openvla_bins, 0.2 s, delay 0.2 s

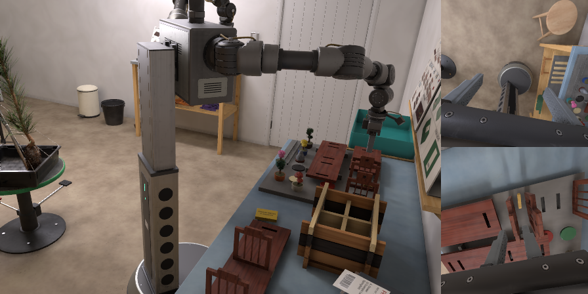R 589 3 1430, -4 92 40, -40 35 -84, 28. L 21 -485 1874, -4 92 40, 83 26 -50, 110. Base. Camera 732, 4 -91 -40

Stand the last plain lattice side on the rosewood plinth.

128 132 130 128 128 128 66 128 128 128 128 128 128 255 128 128 128
